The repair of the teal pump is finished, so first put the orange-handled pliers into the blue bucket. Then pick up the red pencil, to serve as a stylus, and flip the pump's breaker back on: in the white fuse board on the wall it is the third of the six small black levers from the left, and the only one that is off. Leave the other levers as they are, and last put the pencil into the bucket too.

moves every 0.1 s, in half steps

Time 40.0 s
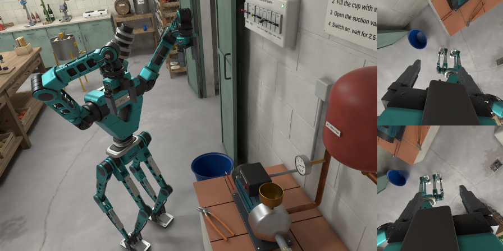C532 R427622489500600500444500417094e358593489 L490615582500600500444500417094e468594643

hold
R500504500 L500504500
R500514500e500512500 L500512500e500512500
R500526500e500528500 L500526500e500528498
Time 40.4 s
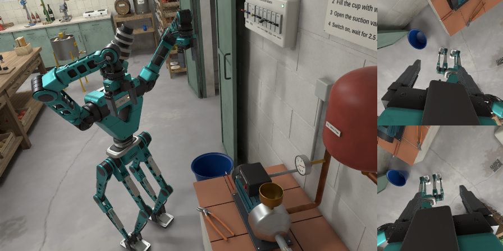C532 R427624489500600500444500417094e358594489 L490617582500600500444500417094e468595643

R500536500e500538502 L500538500e500538498
R500544500e500542500 L500546500e500542502
R500550500e497544496 L500550500e503544504
R500548500e497542496 L500548500e503542504
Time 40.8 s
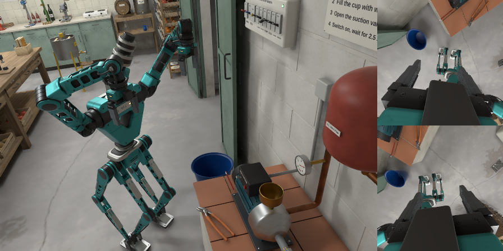C532 R427634489500600500444500417094e358603488 L490628582500600500444500417094e468605644

R500540500e500540500 L500540500e500540500
R500540500e500540500 L500540500e500540500
R500538500e500540500 L500538500e500540500
R500538500e500540500 L502538500e500540500
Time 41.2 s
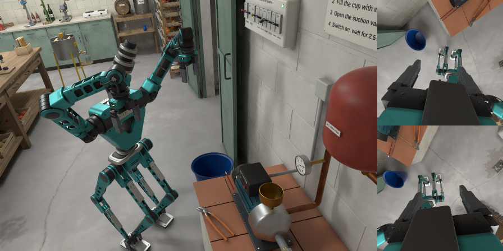C532 R427643489500600500444500417094e357612488 L490636582500600500444500417094e468614644

R500540500e500540500 L500538500e500540500
R500540500e500540500 L500540500e500540500
R500540500e500540500 L500540500e500540500
R500540500e500540500 L500540500e500540500
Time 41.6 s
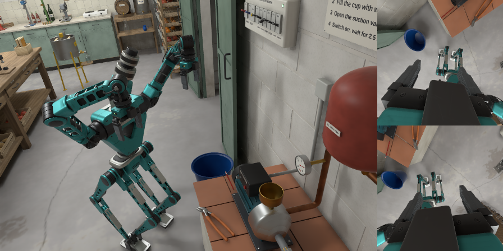C532 R427651489500600500444500417094e357621488 L490644582500600500444500417094e468623644

R500540500e500540500 L500540500e500540500
R500540500e500540500 L500540500e500540500
R500534500e502538502 L500534500e498538498
R500524500e503534505 L500524500e497534495
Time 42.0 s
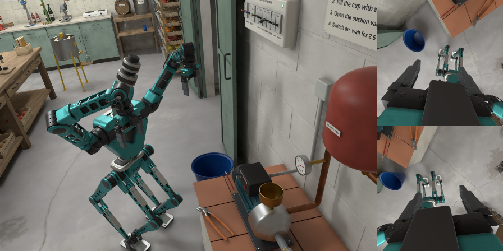C532 R427660489500600500444500417094e358630488 L490654582500600500444500417094e468631644

R500512500e503520504 L500512500e497520495
hold
hold
hold
hold
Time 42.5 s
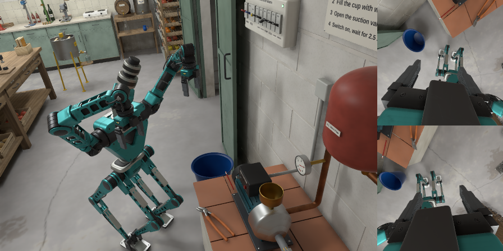C532 R427661489500600500444500417094e358632489 L490654582500600500444500417094e468634643

L496522509497496505500
L490546520496492509500
L487568533492486512500
L482582541489482517500
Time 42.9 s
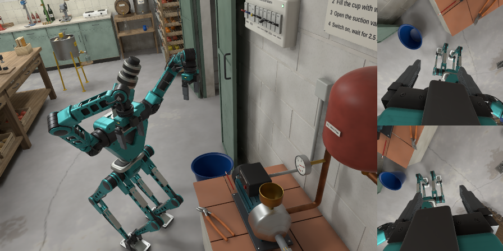C532 R427661489500600500444500417094e358632489 L489661585496600497448496415094e470639652

L481592545488482519500
L481596545488482519500
L480594543488480519500
L481594545488480521500
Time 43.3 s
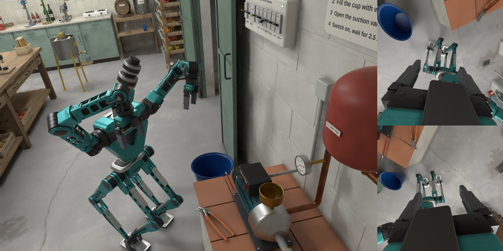C532 R427661489500600500444500417094e358632489 L484682595483598486462481409094e472654671

L483594544488480521500
L483594544488482519500
L480594543488482519500
L482594541488480521500
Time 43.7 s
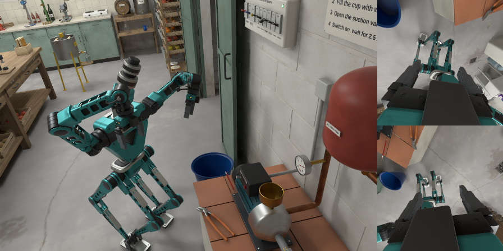C532 R427661489500600500444500417094e358632489 L479706606471591472483466408094e470680686

L484596532488476521500
L484596524488474521500e448636527
L488592513490472520500
L492584502490472520500
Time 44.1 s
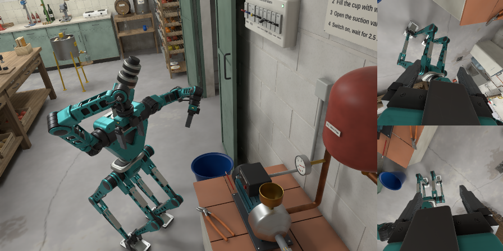C532 R427661489500600500444500417094e358632489 L476727611464582456507456411094e459710692

L495574487490472520500
L497568476492470520500
L501562465491468518500
L505556456493468518500e484518501
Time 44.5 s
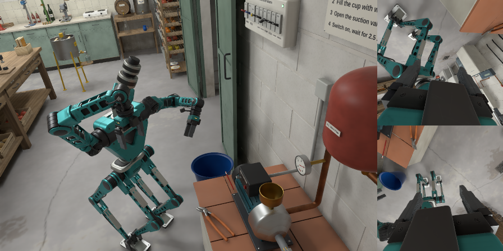C532 R427661489500600500444500417094e358632489 L476743606463573442534453419094e450722693

L507548447493466518500e498506498
L510544439493466516500
L512538430495466515500
L515532423495466515500
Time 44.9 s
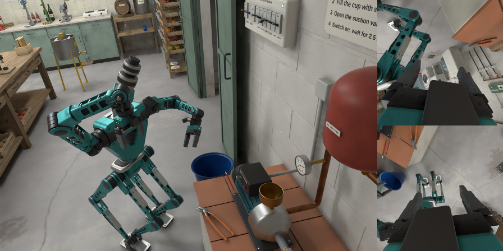C532 R427661489500600500444500417094e358632489 L477752595469566432557455431094e452723691

L517526415495466515500
L520522410497464515500e541532459
L523518405499464515500e533558442
L522514399497464515500
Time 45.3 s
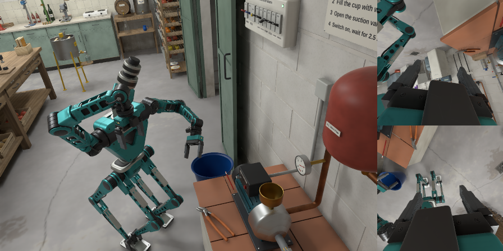C532 R427661489500600500444500417094e358632489 L482759573482561423580463453094e461730682

L523512395497466515500
L524508391499466515500
L524506391500464512500
L525506393500464512500
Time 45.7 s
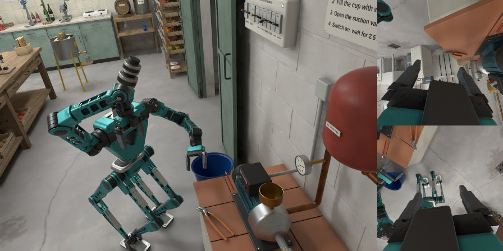C532 R427661489500600500444500417094e358632489 L486761549496559419593473476094e465746661

L525506393499466515500
L525506393499466515500
L525508393501464514500e485536377
L525508393501464514500e478526376
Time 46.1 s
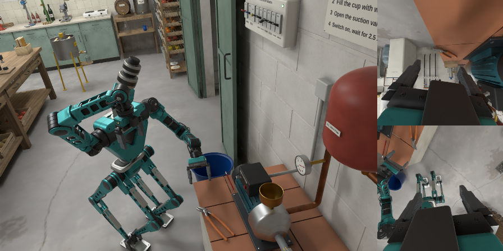C532 R427661489500600500444500417094e358632489 L492763525510559420599484501094e464755635

L525508395501464514500
L528508396499464513500
L524508399499466513500
L522506408500470512500
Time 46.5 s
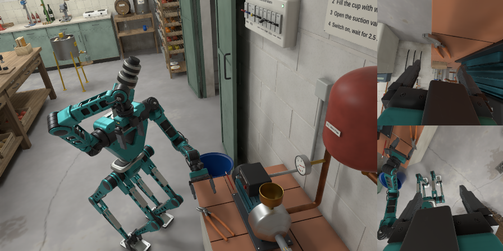C532 R427661489500600500444500417094e358632489 L497766502524560424596495526094e460756609

L518504429500476510500
L513502454499484506500
L508502478500490502500e501488477
L505502493e507492493
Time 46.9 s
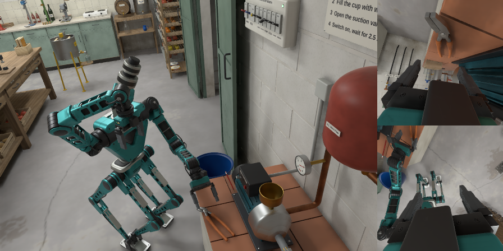C532 R427661489500600500444500417094e358632489 L499766490530562428592500538094e458751597

L504500499
hold
hold
L508516490500498502485
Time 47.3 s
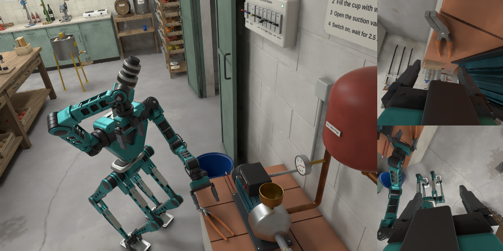C532 R427661489500600500444500417094e358632489 L500767490531562428592500539094e459751597

L516534478
L519546472500498500500e508484480
L519552472e517478482
L512548481500498500500e510484488
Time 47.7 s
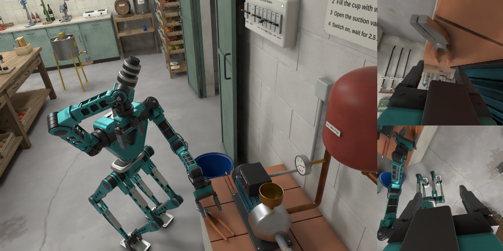C532 R427661489500600500444500417094e358632489 L504777484532562429592500540079e460747592

L507538493
L502530500
L500526502
L498516500
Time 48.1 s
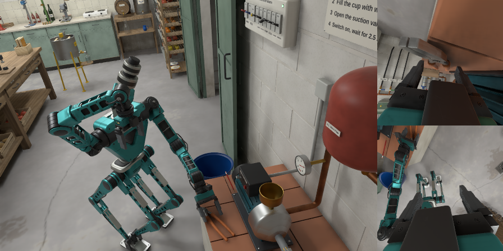C532 R427661489500600500444500417094e358632489 L504784484532563429591500541079e460747591

L500506500
hold
hold
L500498500500500500460
L500498500500500500460
